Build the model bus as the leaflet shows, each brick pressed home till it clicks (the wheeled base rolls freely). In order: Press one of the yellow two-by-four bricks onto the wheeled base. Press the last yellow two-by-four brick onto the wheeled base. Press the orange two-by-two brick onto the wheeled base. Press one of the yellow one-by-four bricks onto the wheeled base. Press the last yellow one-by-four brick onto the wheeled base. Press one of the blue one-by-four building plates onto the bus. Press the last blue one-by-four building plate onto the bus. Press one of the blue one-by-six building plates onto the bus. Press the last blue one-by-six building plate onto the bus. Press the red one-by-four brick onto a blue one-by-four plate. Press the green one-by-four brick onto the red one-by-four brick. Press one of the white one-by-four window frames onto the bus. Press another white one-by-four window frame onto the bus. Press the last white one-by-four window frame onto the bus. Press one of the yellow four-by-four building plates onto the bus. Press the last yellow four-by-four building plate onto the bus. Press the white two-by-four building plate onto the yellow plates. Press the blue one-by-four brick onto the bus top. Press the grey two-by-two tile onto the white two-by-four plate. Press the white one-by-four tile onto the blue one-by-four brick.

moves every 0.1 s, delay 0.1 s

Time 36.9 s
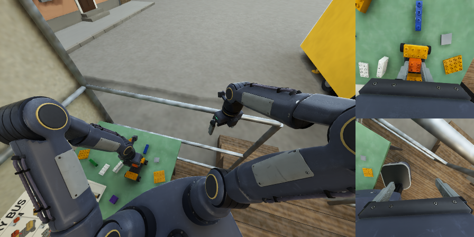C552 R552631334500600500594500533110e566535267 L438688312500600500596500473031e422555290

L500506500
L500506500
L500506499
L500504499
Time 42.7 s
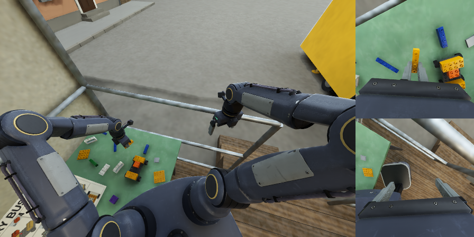C552 R552632334500600500594500533110e566535267 L420684337500600501577501436015e403567290

L521489441499477499500
L519497446499479500500
L517503454500482500500
L512510467500488500500
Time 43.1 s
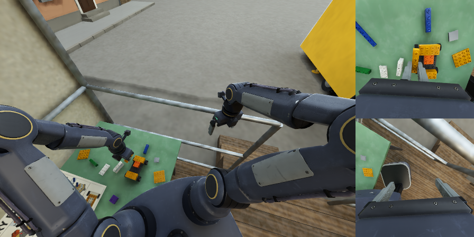C552 R552632334500600500594500533110e566535267 L428681314500600500593500464015e410554282

L506513482500494500500
L502511493
L501506498500499500500
L500502499
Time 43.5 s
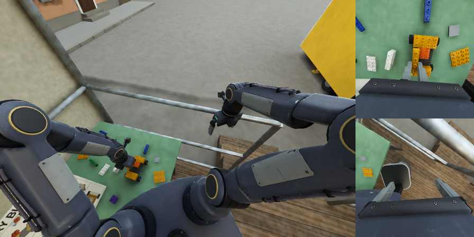C552 R552632334500600500594500533110e566535267 L431685307500600500596500472015e416553284

hold
hold
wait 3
L500502499
L499505499500500499500
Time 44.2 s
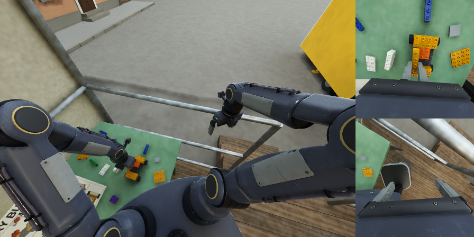C552 R552632334500600500594500533110e566535267 L431685307500600500596500472015e417553285

L499505500
hold
L501501499
hold
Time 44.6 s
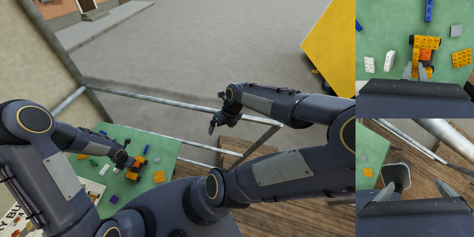C552 R552632334500600500594500533110e566535267 L430687308501600500596499472015e416554286

L500501499
L499501499
hold
L500500499
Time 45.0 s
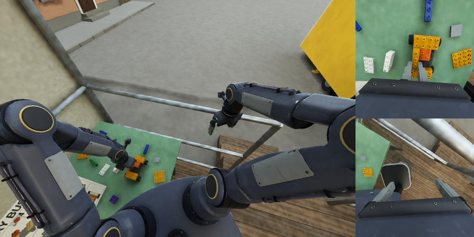C552 R552632334500600500594500533110e566535267 L430688308501600500596499472015e417555287

hold
hold
L500502499
L500505499
L500507499
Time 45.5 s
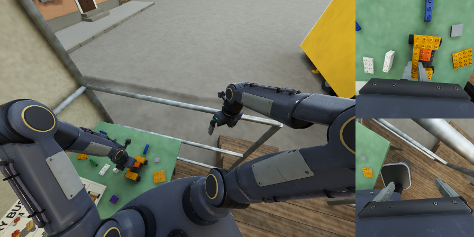C552 R552632334500600500594500533110e566535267 L430689307501600500596499472015e417555287

L501507499
L501505499
L500504499
L500504498
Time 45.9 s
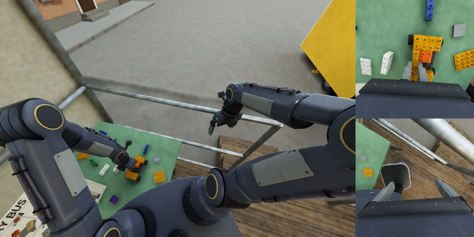C552 R552632334500600500594500533110e566535267 L431691307500600500596500472015e418557290

L500505498499500500500
hold
hold
hold
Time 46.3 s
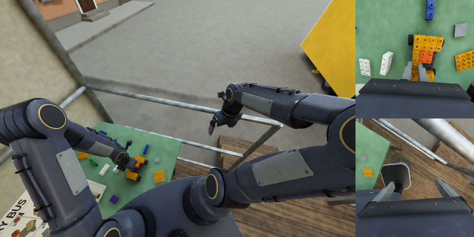C552 R552632334500600500594500533110e566535267 L431692307500600500596500472015e419558291

L500501498
L500500499500500500510
L500499499500500500505
hold
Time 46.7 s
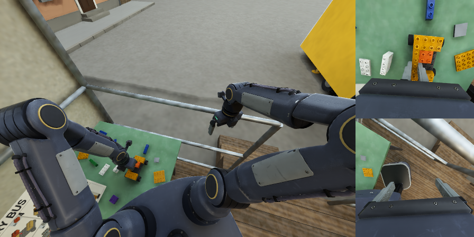C552 R552632334500600500594500533110e566535267 L431692307500600500596500472015e419558291

hold
hold
hold
hold
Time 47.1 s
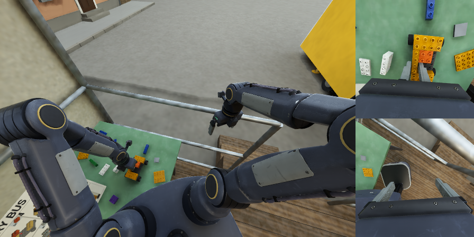C552 R552632334500600500594500533110e566535267 L431692307500600500596499472020e419558291

hold
L500487499e491492487
L500473499e486484473
L500464499e485478464
L500464499e488480465
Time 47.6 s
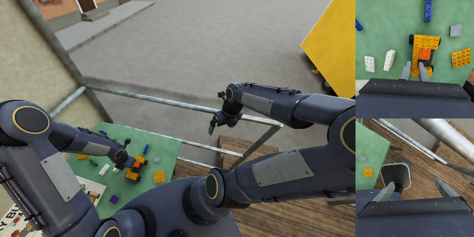C552 R552631334500600500594500533110e566535267 L431684307500600500596500472020e416554285

L500473499
L500485499
L500494499
hold
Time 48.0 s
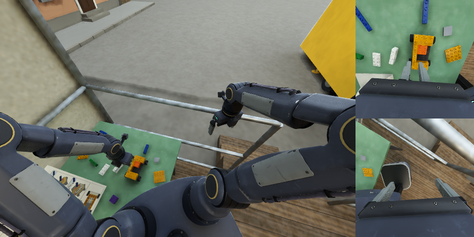C552 R552631334500600500594500533110e566535267 L431675307500600500596500472020e413548275

hold
hold
B499496500
B494484500
B488469500
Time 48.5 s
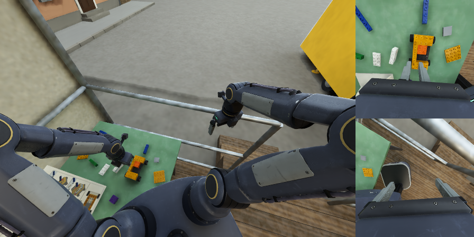C552 R553631334500600500594500533110e567535267 L431675307501600500596499472020e413547274

B484458500
B483455500
L500500500 B484459500
B488470500
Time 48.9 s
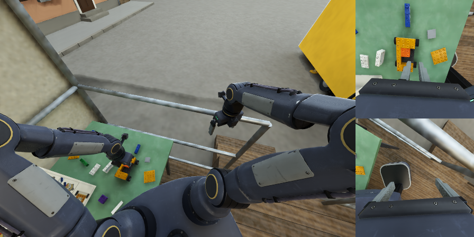C552 R552631334500600500594500533110e566535267 L431674307500600500596500472020e412547274

B494485500
hold
hold
hold
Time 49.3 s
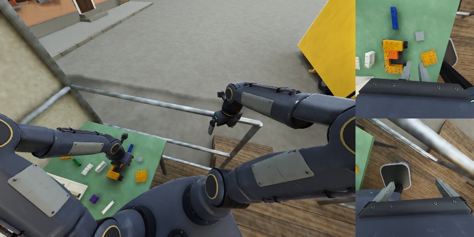C552 R552631334500600500594500534110e566535267 L430675307500600500596500473020e411548274

hold
hold
hold
hold
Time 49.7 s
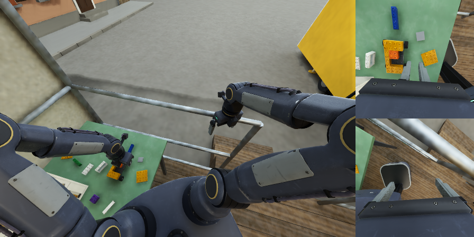C552 R552631334500600500594500533110e566535267 L431675307500600500596499472020e412547274

L491495493500499500500
L480490486500498500509
L467490475500496500500
L457494467500495500500
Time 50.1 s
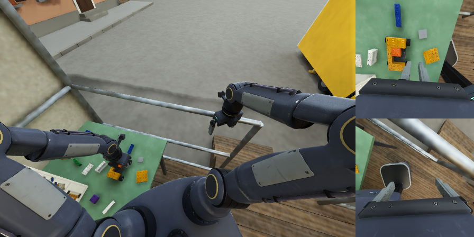C552 R552631334500600500594500533110e566535267 L427673305500600500597499474020e410546270

L453499459500494500500
L455502456500494500500
L459504452500494501500
L463505449500494501500
